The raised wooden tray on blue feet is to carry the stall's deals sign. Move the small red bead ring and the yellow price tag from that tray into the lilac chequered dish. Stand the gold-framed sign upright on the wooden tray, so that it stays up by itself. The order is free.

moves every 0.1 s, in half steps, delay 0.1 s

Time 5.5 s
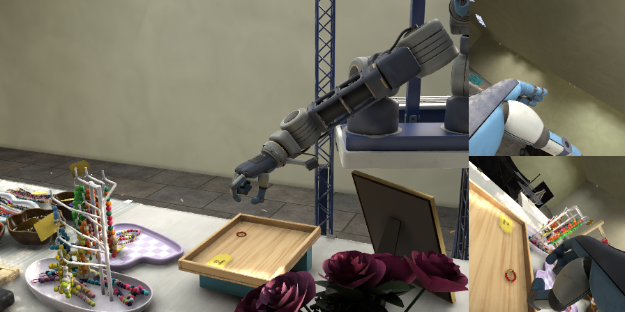C516 R502611542472594483419467451016t514519590i514559591m505537563r491534555e602531559 L598498527411485458455534583081t513510603i518411604m503411605r489410602e658470626

R492526492510500482500e460486503
R487532487514500477500e439472510
R486536486516500473500
R486536486514500475500
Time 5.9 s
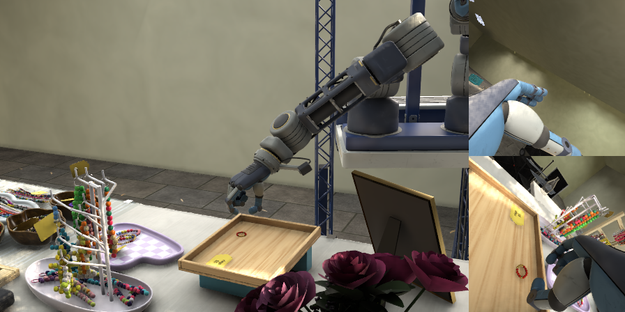C516 R500618539488599493415486449016t514519590i514559591m505537563r491534555e590526561 L598498527411485458455534583081t513510603i518411604m503411605r489410602e658470626

R489534489511500480500
R493534493509500486500
R497528497
R500520500
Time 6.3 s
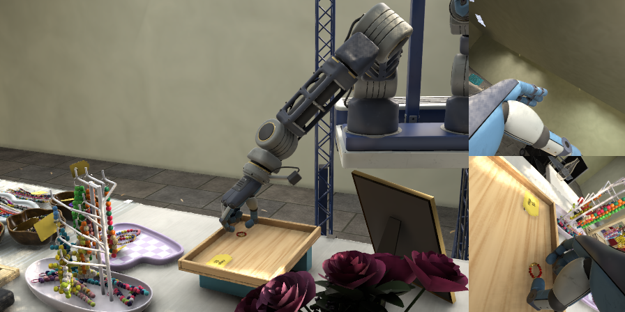C516 R499625538498600499414498449016t514519590i514559591m505537563r491534555e578523564 L598498527411485458455534583081t513510603i518411604m503411605r489410602e658470626

R501512501
hold
hold
R501498501t501506500i501495500
R501496501i500496500
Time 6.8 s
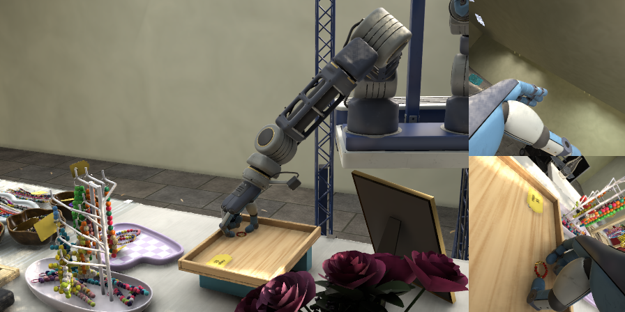C516 R499627538498600499414498449016t514519590i514559591m505537563r491534555e579525563 L598498527411485458455534583081t513510603i518411604m503411605r489410602e658470626

Rt500502500i500498500m500500498r500500499
Rt500501500i500499500m500500497r500500497
hold
Rt500508500i500496500m500500501r500500501
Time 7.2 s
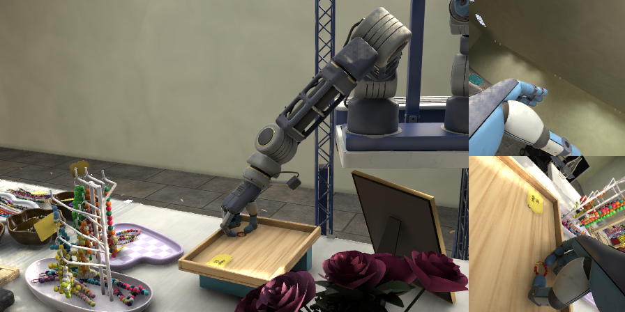C516 R499627538498600499414498449010t514523590i515556591m505537560r491534553e579525563 L598498527411485458455534583081t513510603i518411604m503411605r489410602e658470626

Rt500503500
Rt500503500i500496501
Rt500498500i500499500m500500501
Rt500499499i500498499m500500499r500500499
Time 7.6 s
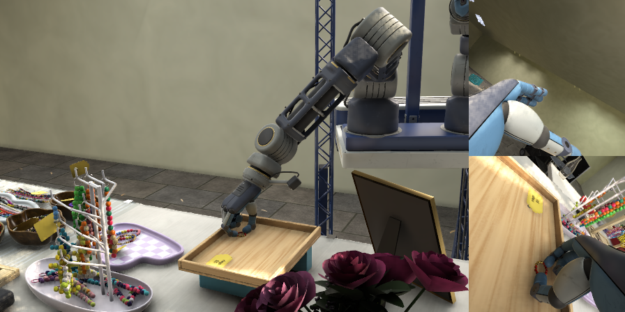C516 R499627538498600499414498449006t514526591i515553592m505537562r491534555e579525563 L598498527411485458455534583081t513510603i518411604m503411605r489410602e658470626

Rm500500498r500500498
Rt500501499i500497499m500500497
Rr500500498
Rm500500498r500500498
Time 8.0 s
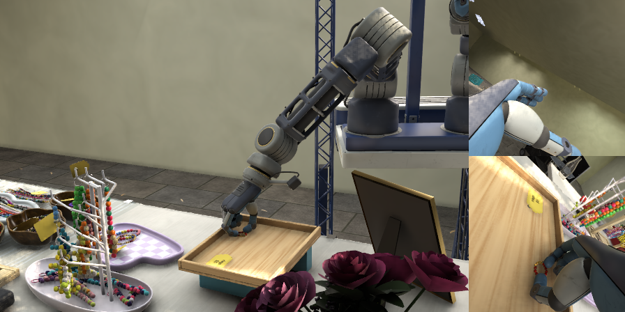C516 R499627538498600499414498449006t514525590i515552591m505537559r491534553e579525563 L598498527411485458455534583081t513510603i518411604m503411605r489410602e658470626

Rt500502499m500500498
Rr500501498
R501498501
hold
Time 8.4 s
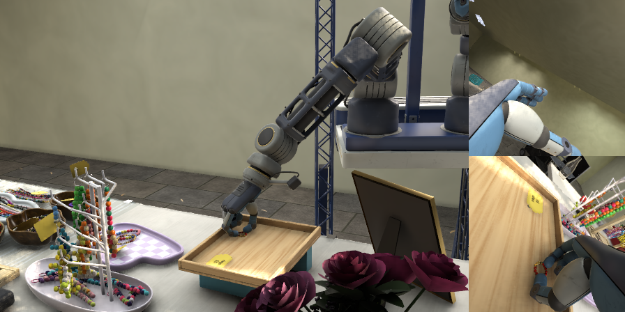C516 R499627537498600499414498449006t514525590i515552591m505537557r491535551e579525563 L598498527411485458455534583081t513510603i518411604m503411605r489410602e658470626

hold
R501496501
hold
hold
R501490501
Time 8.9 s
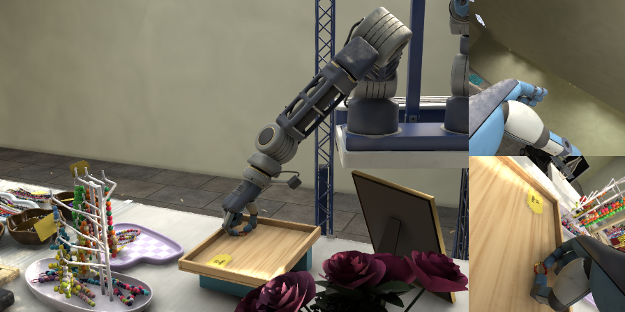C516 R499626537498600499414498449006t514525590i515552591m505537557r491535551e579525563 L598498527411485458455534583081t513510603i518411604m503411605r489410602e658470626

R501482501
R500478500
R499478501
R500478503
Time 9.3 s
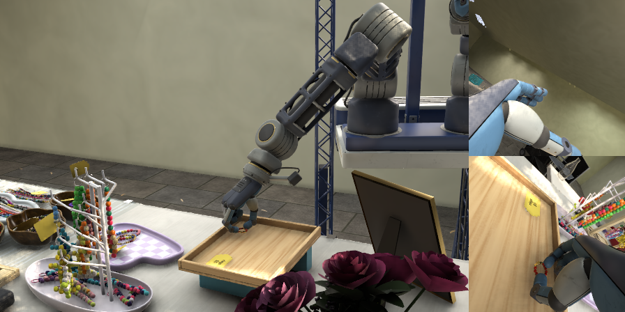C516 R499623537498600499414498449006t514525590i515552591m505537557r491535551e579521565 L598498527411485458455534583081t513510603i518411604m503411605r489410602e658470626

R501480501
R501488501
hold
hold
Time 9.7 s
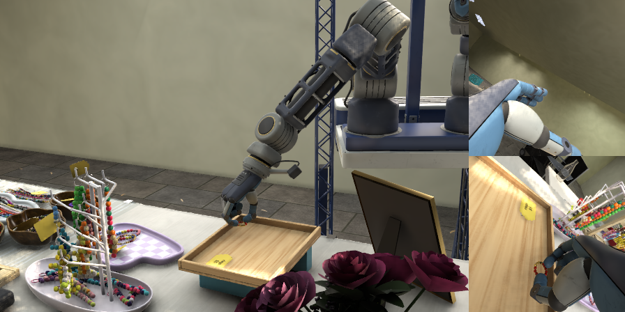C516 R499620537498600499414498449006t514525590i515552591m505537557r491535551e578519566 L598498527411485458455534583081t513510603i518411604m503411605r489410602e658470626

hold
R483484508500504500500
R463472517499510499500
R442470527494520497500e438468537
R426476534493526499500e422474544
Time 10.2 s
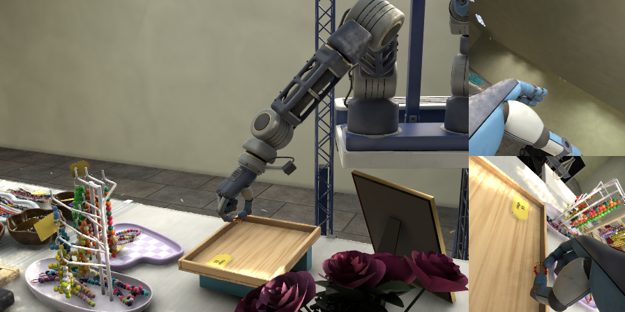C516 R494617539499600498412498453006t514525590i515552591m505537557r491535551e571514570 L598498527411485458455534583081t513510603i518411604m503411605r489410602e658470626

R415486540492532497500e408482552
R412498539492534497500
R409504539492536497500
R411510538492534497500
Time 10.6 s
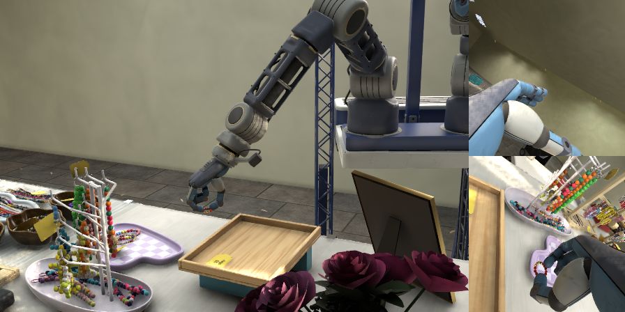C516 R476615547500600493403498475006t514525590i515552591m505537557r491535551e550512584 L598498527411485458455534583081t513510603i518411604m503411605r489410602e658470626

R414522538492532497500
R426542534494528497500
R443560525496522499500
R463572517496514499500e476570479
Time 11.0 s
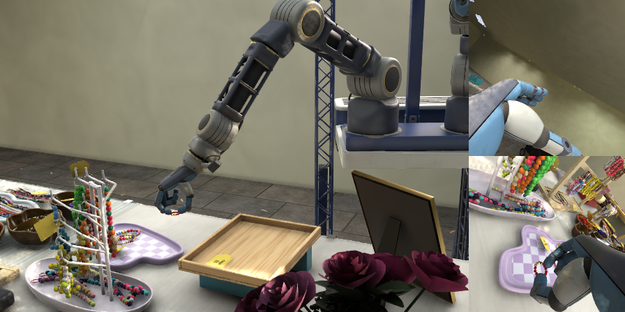C516 R458622554500599488400500498006t514525590i515552591m505537557r491535551e533521593 L598498527411485458455534583081t513510603i518411604m503411605r489410602e658470626

R477572511497506500500e489568469
R486564506499504501500 L503498503
R494548503
R499534501
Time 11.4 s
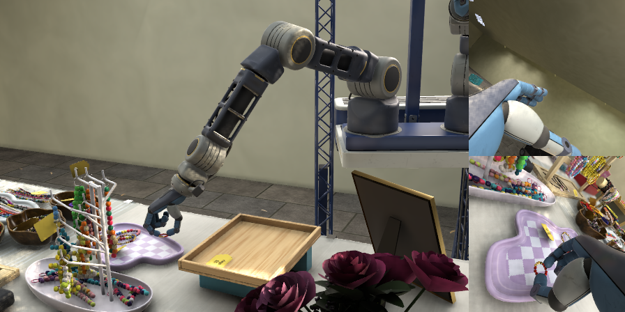C516 R454637556500599486400500504006t514525590i515552591m505537557r491535551e531533587 L597498527411485458455534583081t513510603i518411604m503411605r489410602e658469626

R500516503
R501504501
hold
hold
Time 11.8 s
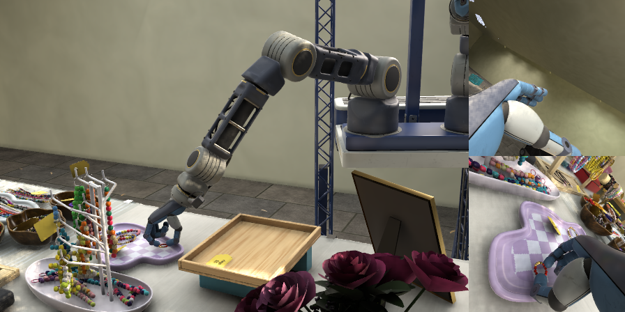C516 R454641556499599486400500504006t514525590i515552591m505537557r491535551e531536586 L598498527411485458455534583081t513510603i518411604m503411605r489410602e658469626

R501502501t500501500i500499499
R501504501t500499500i500499500
Rt500498500i500502500
R501504501t500496501i500504500
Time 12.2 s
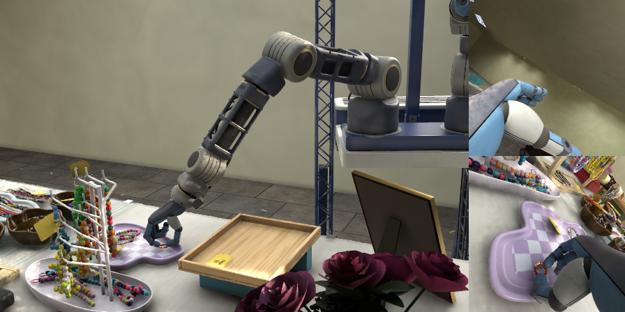C516 R453641556499599486400500504006t514525590i515552591m505537557r491535551e531536586 L598498527411485458455534583081t513510603i518411604m503411605r489410602e658469626

hold
Rt500497501
R503500500t499492501i499506500m500500501r500500501
R504484499t498483501i498512500m500500503r500499503
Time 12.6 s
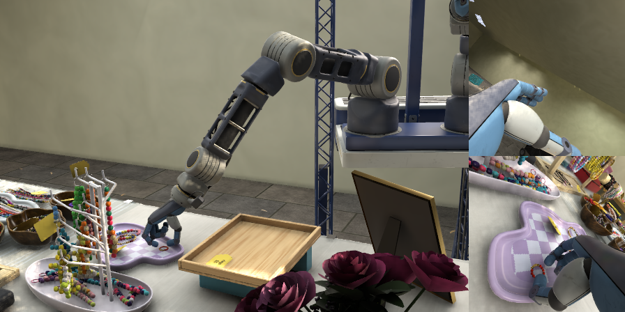C516 R453641556499599486400500504010t514524589i515556591m505537557r491535551e531536587 L598498527411485458455534583081t513510603i518411604m503411605r489410602e658469626

R507462496t498482500m500500504
R514436483499502501500t498490500r500499503
R525424472496506501500t500499500m500500502
R535420459496508501500i500501500r500500502
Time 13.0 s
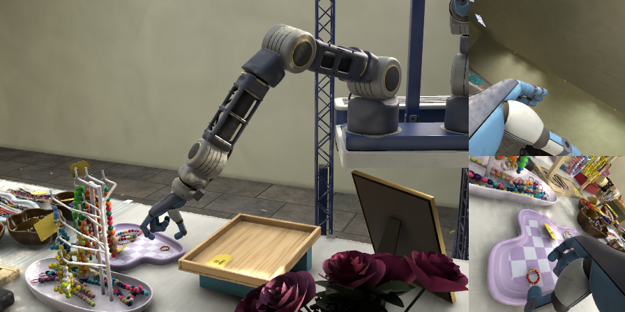C516 R456632553499599486400500505031t512508591i513567591m505536561r491534554e533526589 L598498527411485458455534583081t513510603i518411604m503411605r489410602e658469626

R544424451496508501500t501503500m500500501e541448490
R550432442496510504500e548458480
R555444436496510504500e548470475
R558458431494512503500
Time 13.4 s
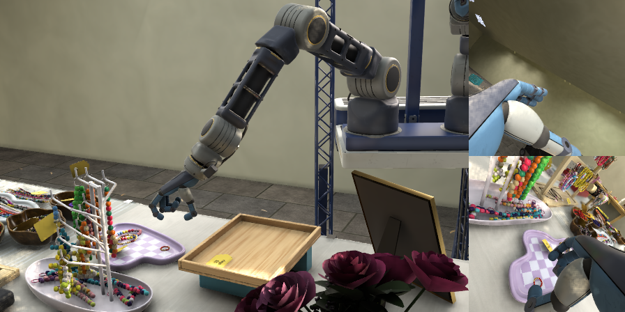C516 R465617542495598483401498512029t513511591i513568591m505536562r491534556e543517585 L598498527411485458455534583081t513510603i518411604m503411605r489410602e658470626

R562470427494512503500
R565480424493514504500
R565486424493514504500
R562492427494512503500
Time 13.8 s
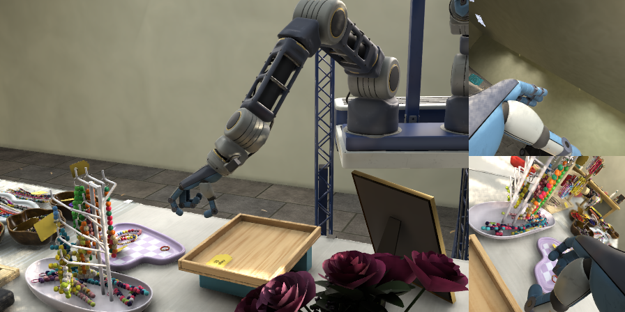C516 R476612528492597479402496520028t513511591i513568591m505536562r491534556e550516580 L598498527411485458455534583081t513510603i518411604m503411605r489410602e658470626

R558492431496512504500
R547494445496510504500
R534494460496506501500
R517496480 L500498503
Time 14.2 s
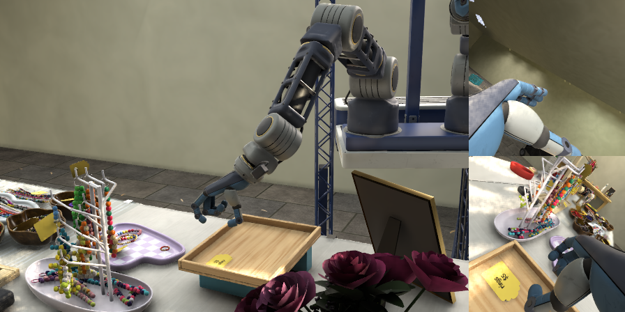C516 R489610512487596476404494529028t513511591i513568591m505536562r491534556e558520573 L598498527411485458455534583081t513510603i518411604m503411605r489410602e658470626

hold
R501498501499500501500
hold
hold
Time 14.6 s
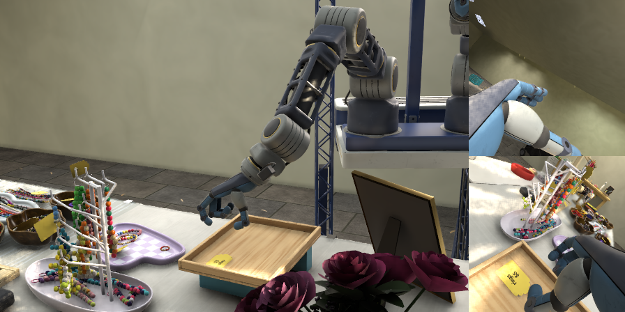C516 R490610510487596475405494530028t513511591i513568591m505536562r491534556e559520572 L598498527411485458455534583081t513510603i518411604m503411605r489410602e658470626

hold
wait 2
R499498504
hold
hold
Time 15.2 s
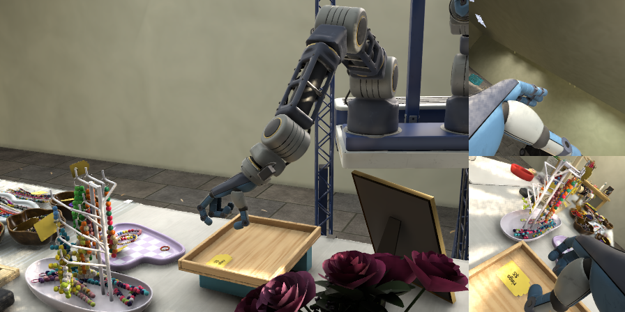C516 R490610511487596475405494530028t513511591i513568591m505536562r491534556e559520572 L598498527411485458455534583081t513510603i518411604m503411605r489410602e658470626

hold
R499510496507500496500
R496522490516500493500
R492536486523500489500
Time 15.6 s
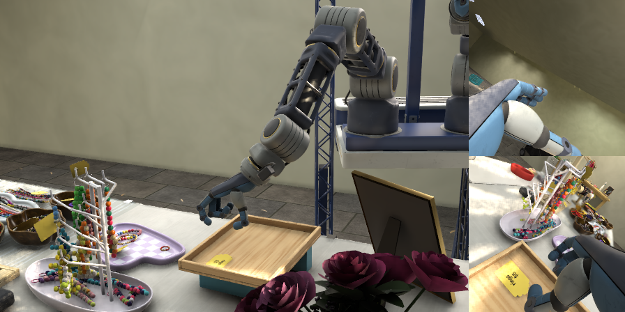C516 R490612510489597479405495530028t513511591i513568591m505536562r491534556e556524571 L598498527411485458455534583081t513510603i518411604m503411605r489410602e658470626

R492546483527500484500
R493550484525500486500
R494546489520500489500
R499536496510500493500
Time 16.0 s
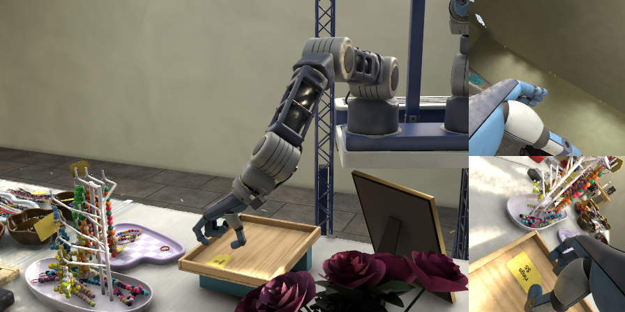C516 R488622507498600497404499529028t513511591i513568591m505536562r491534556e550544568 L598498527411485458455534583081t513510603i518411604m503411605r489410602e658470626

R499526501
R500512500
hold
R501500501
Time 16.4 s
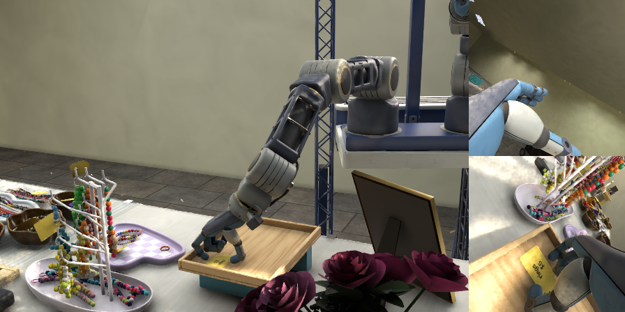C516 R488627507500600500404500529028t513511591i513567591m505536562r491534556e550549568 L598498527411485458455534583081t513510603i518411604m503411605r489410602e658470626

hold
Rt501504500i501494501
Rt501506499i501490500
Ri501493500
Rt500503500i500495500
